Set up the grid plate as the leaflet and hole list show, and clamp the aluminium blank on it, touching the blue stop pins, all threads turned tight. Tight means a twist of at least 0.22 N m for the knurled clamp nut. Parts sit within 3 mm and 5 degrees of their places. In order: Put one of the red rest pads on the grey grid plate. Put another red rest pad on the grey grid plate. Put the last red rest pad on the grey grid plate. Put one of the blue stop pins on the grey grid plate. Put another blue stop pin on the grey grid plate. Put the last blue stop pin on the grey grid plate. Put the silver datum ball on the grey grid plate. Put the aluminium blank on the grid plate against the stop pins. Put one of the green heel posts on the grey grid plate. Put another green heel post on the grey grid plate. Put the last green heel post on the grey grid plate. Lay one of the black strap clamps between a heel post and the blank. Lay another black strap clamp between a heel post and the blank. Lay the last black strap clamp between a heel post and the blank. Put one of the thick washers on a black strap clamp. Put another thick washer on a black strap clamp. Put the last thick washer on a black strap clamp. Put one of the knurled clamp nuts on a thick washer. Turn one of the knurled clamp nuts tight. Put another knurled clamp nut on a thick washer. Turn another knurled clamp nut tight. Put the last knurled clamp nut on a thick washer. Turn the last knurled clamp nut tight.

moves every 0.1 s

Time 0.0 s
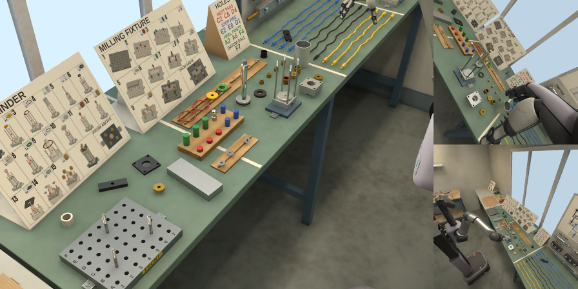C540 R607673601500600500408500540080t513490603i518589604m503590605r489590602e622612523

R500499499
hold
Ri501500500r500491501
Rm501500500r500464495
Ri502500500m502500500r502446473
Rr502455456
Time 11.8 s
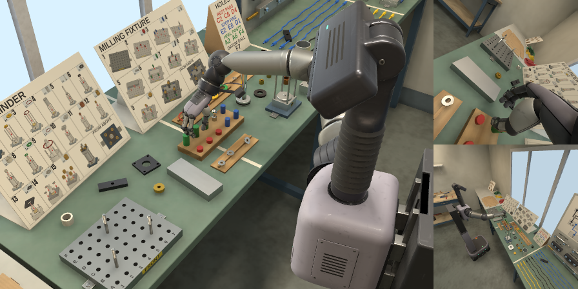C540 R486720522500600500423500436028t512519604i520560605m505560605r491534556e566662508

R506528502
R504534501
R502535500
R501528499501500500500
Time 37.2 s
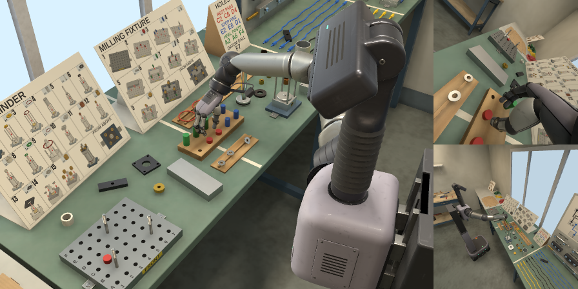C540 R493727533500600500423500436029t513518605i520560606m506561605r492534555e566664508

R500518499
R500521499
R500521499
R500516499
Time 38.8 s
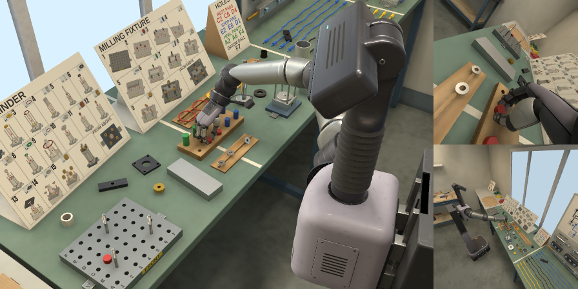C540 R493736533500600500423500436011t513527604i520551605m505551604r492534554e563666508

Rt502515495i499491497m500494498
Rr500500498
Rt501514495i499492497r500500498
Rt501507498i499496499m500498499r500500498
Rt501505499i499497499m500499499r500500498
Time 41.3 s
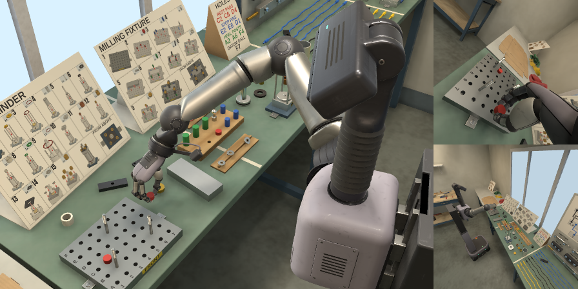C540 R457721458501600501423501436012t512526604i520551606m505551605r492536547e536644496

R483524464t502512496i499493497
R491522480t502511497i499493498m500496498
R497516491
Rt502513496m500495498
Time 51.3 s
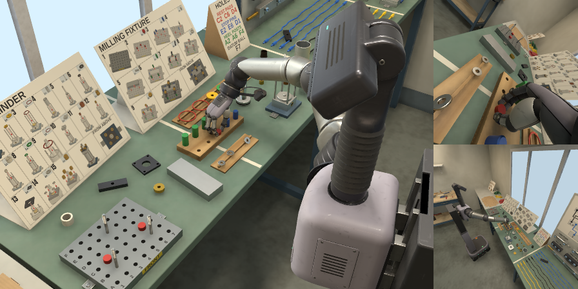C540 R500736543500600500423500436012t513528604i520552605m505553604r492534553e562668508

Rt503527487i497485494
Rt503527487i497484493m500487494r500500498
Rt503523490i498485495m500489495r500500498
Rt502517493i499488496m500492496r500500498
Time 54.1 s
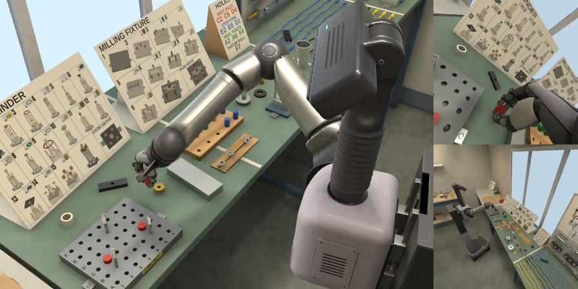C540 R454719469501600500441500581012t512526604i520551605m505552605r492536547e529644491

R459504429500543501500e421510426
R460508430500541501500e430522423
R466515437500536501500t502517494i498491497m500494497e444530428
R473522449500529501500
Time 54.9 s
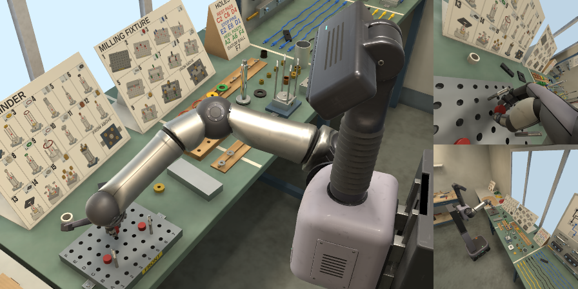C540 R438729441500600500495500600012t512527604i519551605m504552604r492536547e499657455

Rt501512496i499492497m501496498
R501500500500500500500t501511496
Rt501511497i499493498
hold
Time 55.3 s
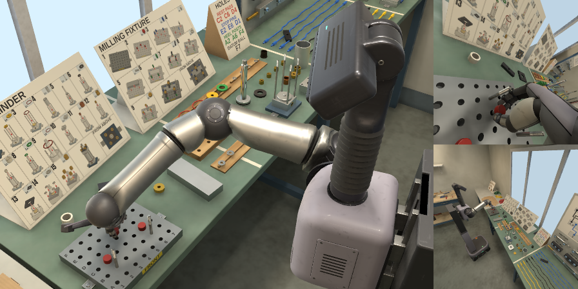C540 R438730441500600500495500600012t512526604i520551605m506552604r492536547e498657455

Rt502514496i499492497m499495498
Ri498492497
Rt502513496
Rm500495498
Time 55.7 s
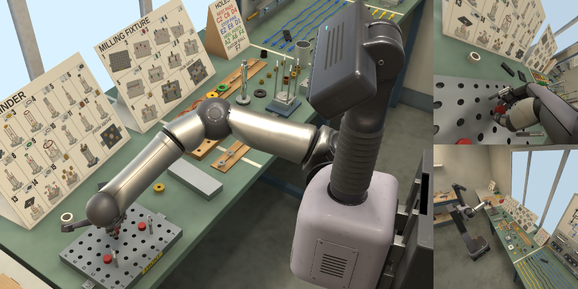C540 R438730441500600500495500600012t512527604i520551605m505552604r492536547e498657455

R500499499500501500500
hold
R501499499
hold
R501499500
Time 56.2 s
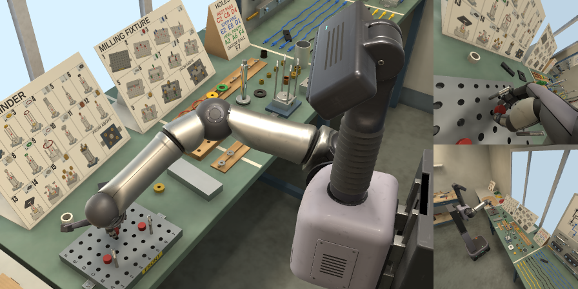C540 R438730441500600500496500600012t512527604i520551605m505552604r492536547e498658455

R500500500
R500501500
R500502500
R501503500
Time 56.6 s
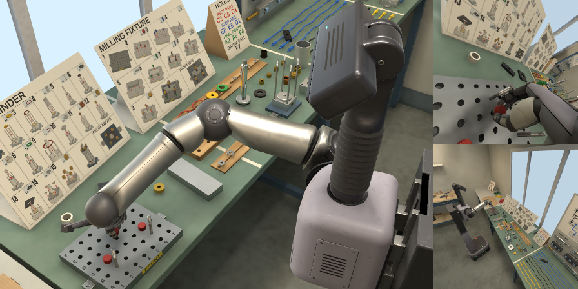C540 R438730441500600500496500600012t512527604i520551605m505552604r492536547e498658455

R501504500
R501505500
R501505499
R501505499
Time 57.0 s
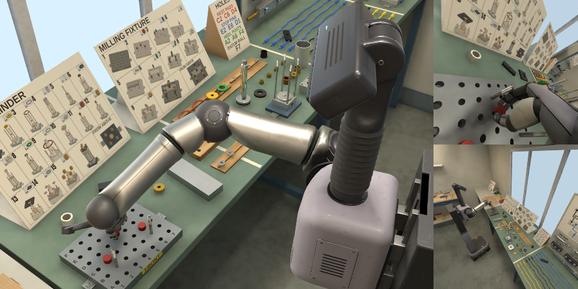C540 R438732441500600500496500600012t512527604i520551605m505552604r492536547e498659455

hold
hold
R500500499
hold
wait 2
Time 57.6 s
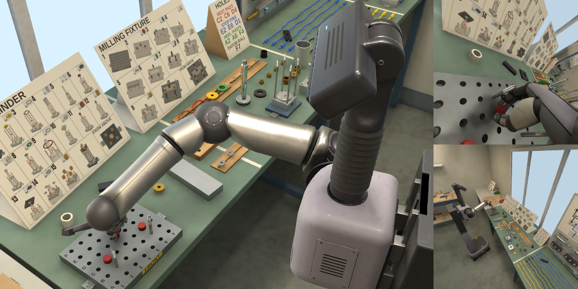C540 R438733441500600500496500600012t512527604i520551605m505552604r492536547e498659454

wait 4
R502499500
hold
hold
hold
R501501500
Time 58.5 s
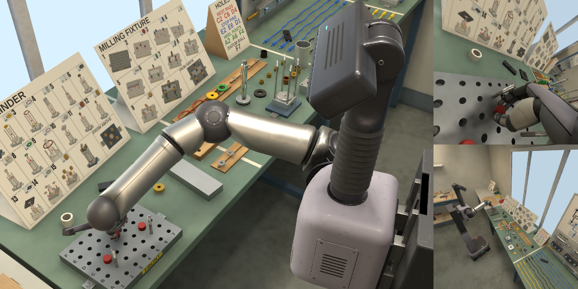C540 R438733441500600500496500600012t512527604i520551605m505552604r492536547e498659455

R501503500
R501505500
R501505499t501509497i499494498m500496499
Rt500503499i500498499m500499499
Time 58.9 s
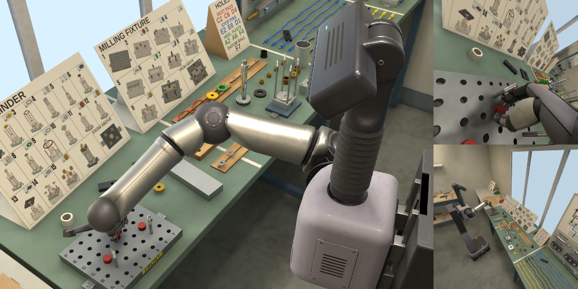C540 R438735441500600500496500600012t512526604i520551605m505552604r492536547e498660454

Rt500499500i500501500m500501500
Rt500498500i500502500m500502500
Rt500497500i500503500m500504500
Rt500496500i500504500m500505500
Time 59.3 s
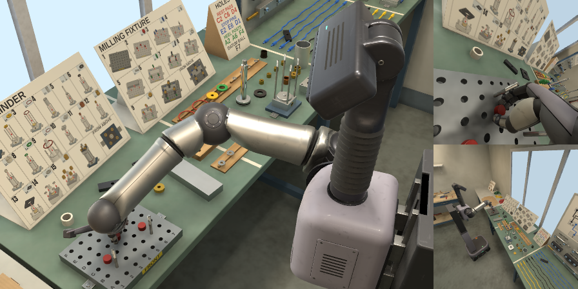C540 R438735441500600500496500600017t512524604i520553605m505554605r492536547e498660454

Rt500495500i500507500m500505500r500499504
Rr500498505
Rm500502501r500498506
Rr500499505
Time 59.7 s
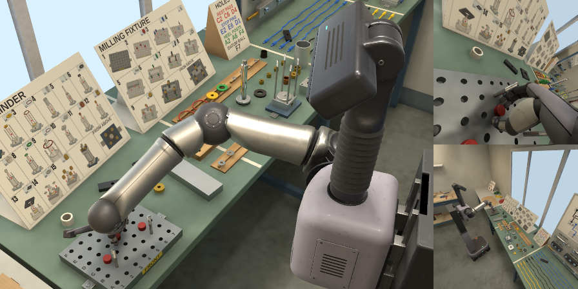C540 R438735441500600500496500600027t512519604i520560605m505559605r492534552e498660454

hold
Rm500501500r500500502
hold
hold
R502494502
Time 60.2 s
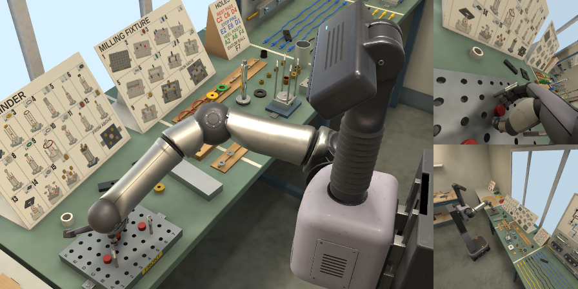C540 R438735441500600500496500600028t512519604i520560605m505560605r492534555e498660454

R505488507500499500500t501500500e506491512
R514481520t501506499i500497499m500497499e511484525
R523479534500499500500t501501500i500498500m500498500e519478538
R532481549500498500500t501507499i499497500m500496499e528474549
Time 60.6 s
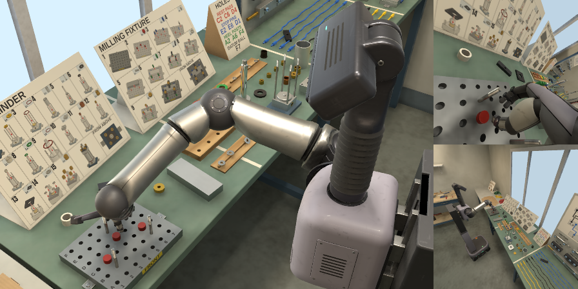C540 R442729449500600500495500600024t513522604i520558605m505558605r492534555e501656461

R539485559t500498501i500500501m500500501e537475555
R543489565500498500500m500501500e543478556
R545490567500498500500e549482554
R545491567500498500500e553487551
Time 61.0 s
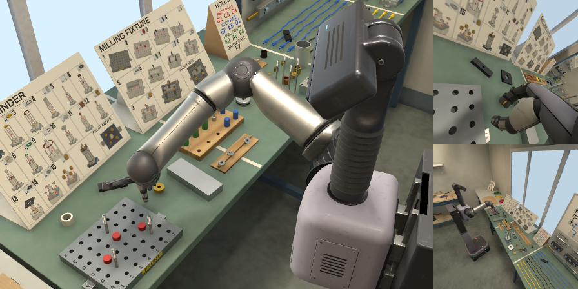C540 R456726471499600500492500600025t513520605i520558606m505559605r492534555e514648480

R545491566500498499500e557491547
R544491566500498499500e560496543
R544492566501497499500e563500538
R544493567e566505534
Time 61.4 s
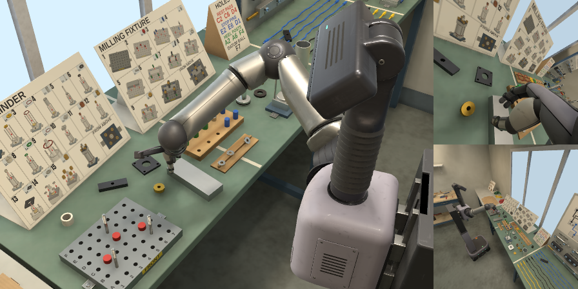C540 R470723494500600500490500599026t513520605i520558606m505559605r492534555e533646495

R544495566500498500500e568512530
R544496566500498500500
R544498566500498500500
R544499567501498500500
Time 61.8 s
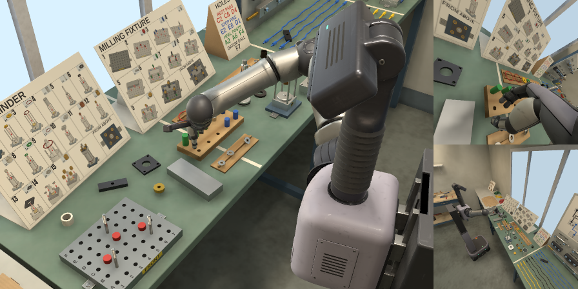C540 R485722517500600499487501599026t513520605i520558606m505559605r492534555e556650504

R544500567501498500500
R544500567501498500500
R543500566501497500500
R540503561
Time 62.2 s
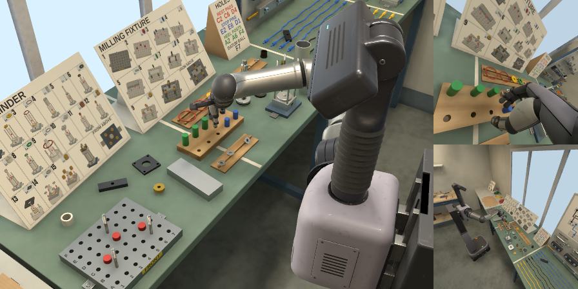C540 R500722542499600500484500599026t513520605i520558606m505559605r492534555e579668507

R535507552500498499500
R526509537
R516509523e509516498
R508505511e504505499
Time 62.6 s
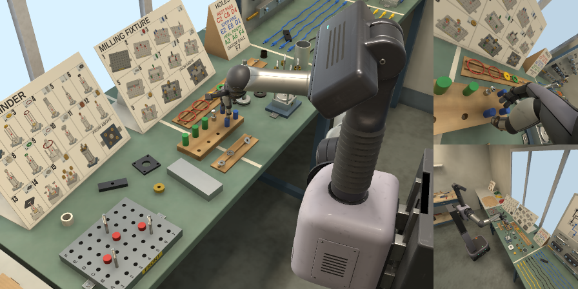C540 R507724552500600499483501599026t513520605i520558606m505559605r492534555e584676506

Re502500500
R501500501501500500500
hold
hold
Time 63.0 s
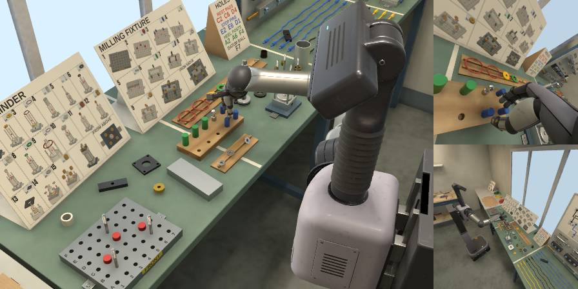C540 R507725553500600500483500599026t513520605i520558606m505559605r492534555e584676506

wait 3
R499499499
R498499498
hold
hold
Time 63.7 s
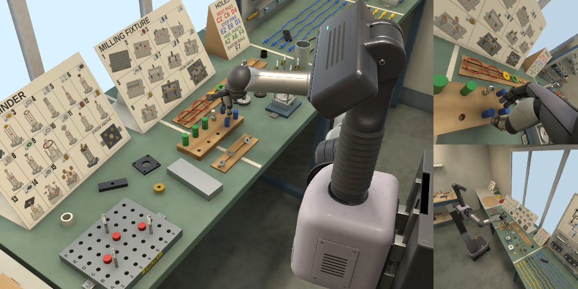C540 R507725553500600500483500599026t513520605i520558606m505559605r492534555e584676506

hold
hold
R499504499
R499509499
R499516499
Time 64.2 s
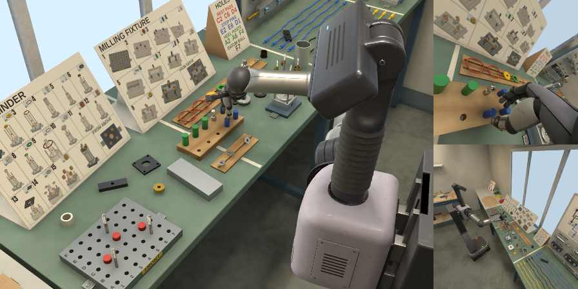C540 R507726553500600500483500599026t513520605i520558606m505559605r492534555e583676506

R499521500
R499519500
R499515499
R500508499
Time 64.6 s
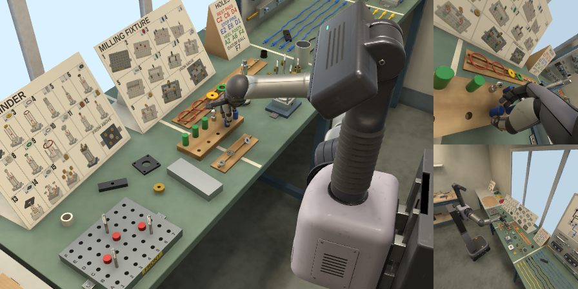C540 R507732553500600500483500599026t513520605i520558606m505559605r492534555e582674506

hold
hold
Rt500505500i500494500m500496501
Rt500506500
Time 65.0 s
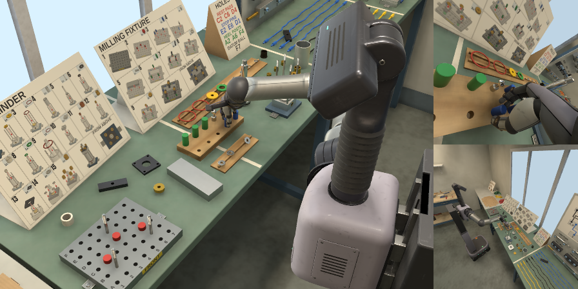C540 R507734553500600500483500599024t513521605i520557606m505558605r492534555e582674506

Rt500506500i500493500m500495500
Rt500505500i500495500m500494500
Rt500504499i500497499m500497499
Rt501514495i499492497m500493497r500500499
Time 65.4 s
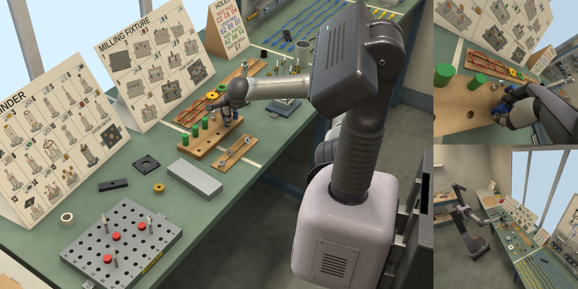C540 R507734553500600500483500599012t513526605i520551606m505552606r492534555e582674506

Rt502520492i498489496m500491496r500500497
Rt502517494i498490497m500493497
Ri498490496m500492497
Rr500500498
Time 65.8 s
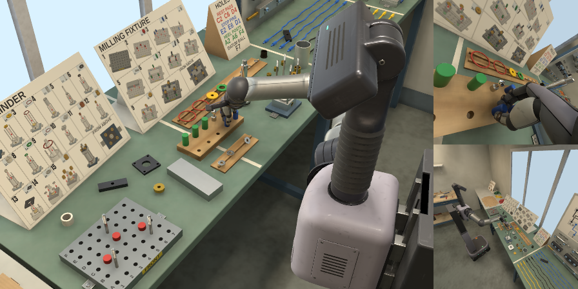C540 R507734553500600500483500599009t512529604i520550605m505551605r492534552e582674506

Rt502514495i498491497m499493497r500500498
Rt502513495i498492497m499494497r500500498
Rt502513496m499495498r500500498
R499497499t502512496i498492497r500500498
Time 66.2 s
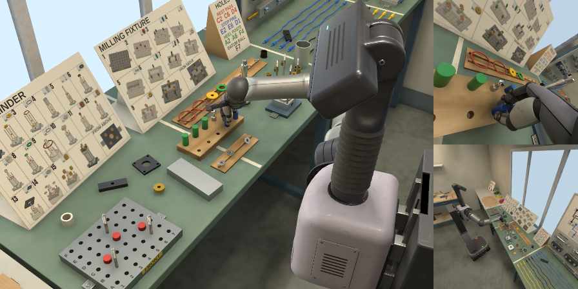C540 R507734553500600500483500599009t512529604i520550605m505550604r492534550e582674506

R499495499r500501498
R499487498t502512496
R499478498r500501499
R496469492500498500500
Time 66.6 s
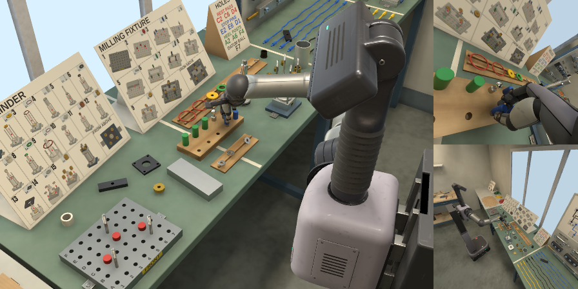C540 R506730553500600500483500599009t512528604i520550605m505550605r492535548e582674506

R489463483500496500500r500501499
R479464469500493500500t503514495i498491497m500494497
R469469456500491500500t503516494i498490497r500501499
R461476445500488500500t503517494m500493497
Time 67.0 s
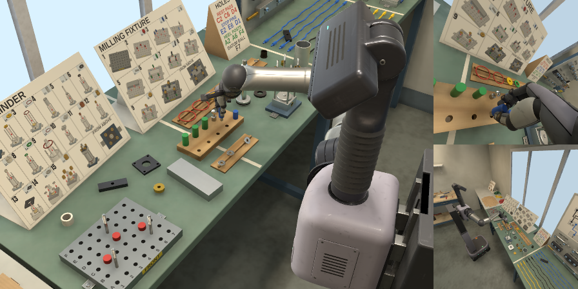C540 R501719545500600500477500597009t513529604i520550605m504550604r492536547e581672507

R457483439500487500500i498489496
R456487436500486500500
R456490436499486500500
R455491436499486500500t502515495i498490497m500495498
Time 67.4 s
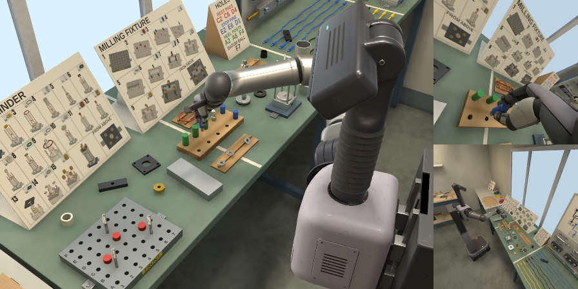C540 R487714524500600501462499593008t513529604i520550606m505550604r492536547e571659507

R455491435499486500500t502514495i499491497
R455491435500486500500
R455491435500486500500t502512496e450473485
R455491435500486500500i498492497m500496498e449477482
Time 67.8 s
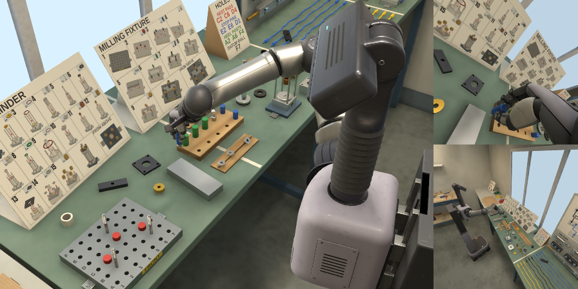C540 R472711503500600501448499585008t513529604i521550606m505550605r492536547e555646503

R455491435499486500500t501511496e450481479
R455491435499485500500t501510497e450483475
R455491435499485500500e451487473
R455490435500486500500t502512496e452490470
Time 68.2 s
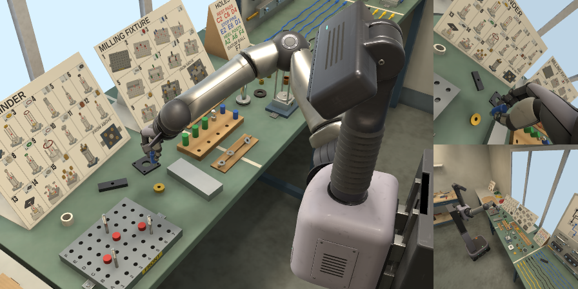C540 R457709482500600500434500575009t512528604i520550606m504550604r492536547e538640495

R455490435500486500500t502513496i498492497
R455491435500486501500t502514495
R455491436500486501500
R457495437500486501500e459505463
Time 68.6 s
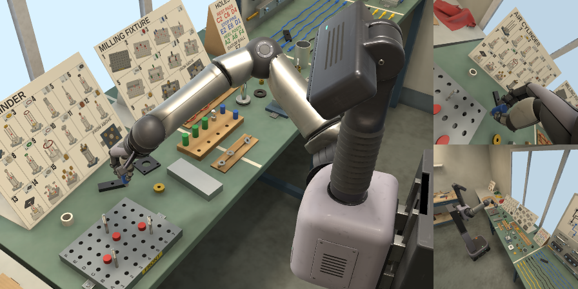C540 R440705458500600500422500562009t513529604i520550606m504550604r492536547e519638479

R459503439500486500500t502514495i498490496m500495498e460511463
R462517444500487500500t502515495e462519464
R466532451500489501500e464524465
R472543460500491501500t502516494i498489496m500494497e469529470
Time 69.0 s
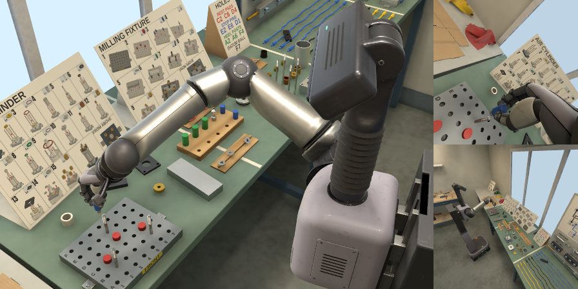C540 R429710441501600500414500552009t513529604i520550605m504550604r492536547e509643470

R480548470500494501500e475530476
R488543481500496501500
R494532489
R498519495
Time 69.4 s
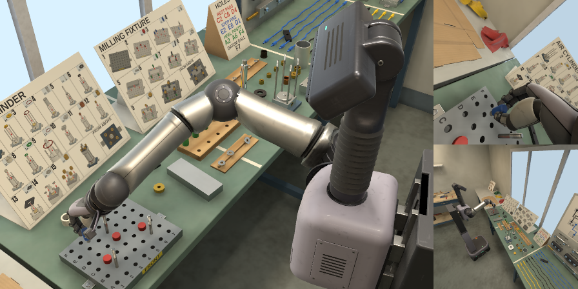C540 R423725433500600500412500547008t512529604i519550605m504550604r492536547e502652463

R500509499t501511497i499491497m501497499
hold
hold
Rt502511496i499492497
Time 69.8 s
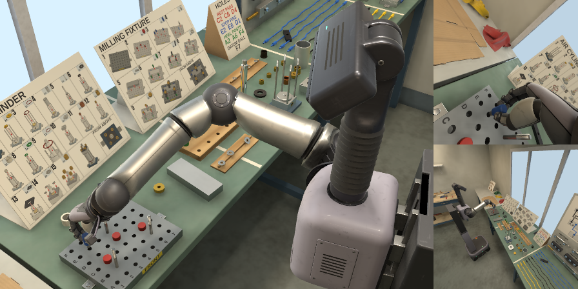C540 R423727433500600500411500547009t512528604i520550605m505550605r492536547e502653462

Rt502510497i499493498m500497499
Rt502509497i498494498m500498499
Rt502508497i498494498
Rt502508498
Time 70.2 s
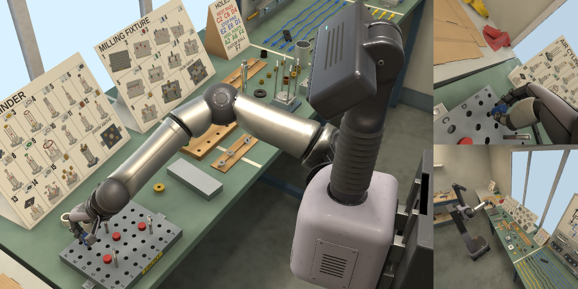C540 R423727433500600500411500547010t512528604i520550606m505551605r492536547e502653462

hold
Rt502511497i499493497m500497499
hold
hold
